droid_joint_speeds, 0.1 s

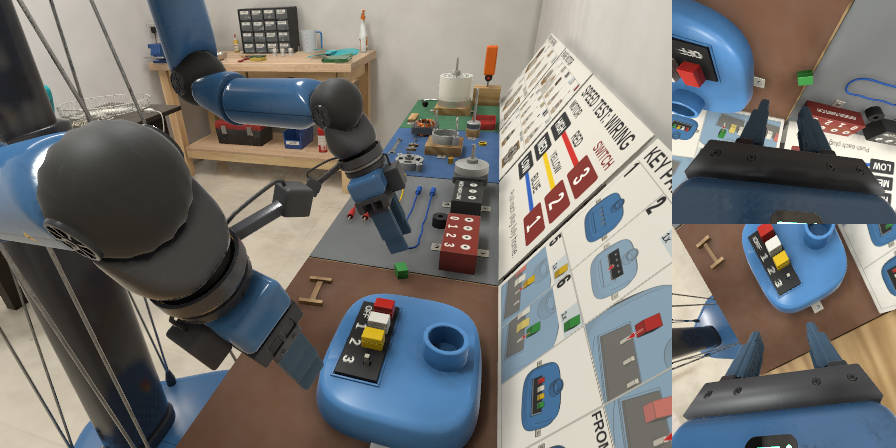R joints 15 3 100 25 -101 99, 472 -227 149, 14 39 -91, 94 -33 0, 61. L joints -20 3 91 -11 -72 26, 524 93 99, 41 3 -91, -8 100 0, 42. Torso joints 831. Base. Camera 626 -473 443, -30 82 -49, 95 32 -5

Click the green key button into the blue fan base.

[0.00, 0.00, 0.00, 0.00, 0.00, 0.00, 0.35, 0.00, 0.03, -0.33, -0.40, 0.09, 1.17, 0.56, 0.000, 0.000, 0.000, 0.00]
